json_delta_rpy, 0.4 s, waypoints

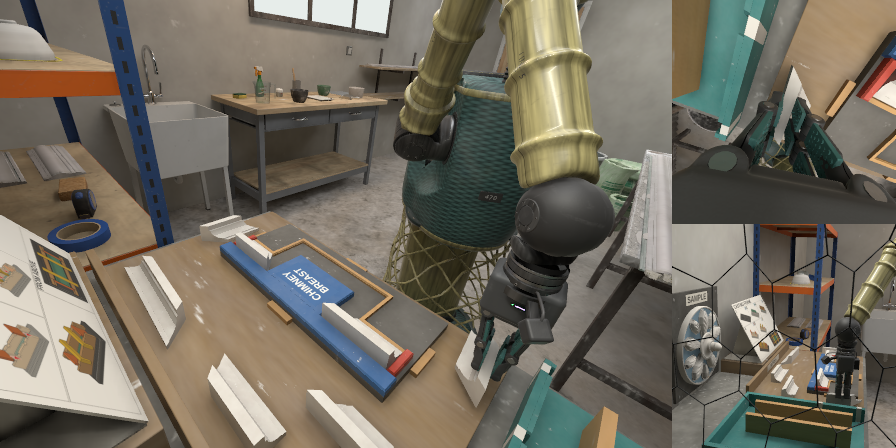R 711 -109 79, 0 1 -100, -44 -90 0, 14. Camera 1048 -313 447, -86 -11 -49, -18 98 8

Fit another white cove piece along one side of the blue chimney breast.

{"arm": {"position": {"x": -50.0, "y": -93.8, "z": 61.9}, "rotation": {"roll": -0.5, "pitch": -0.1, "yaw": -2.0}, "grip": 0.00}}
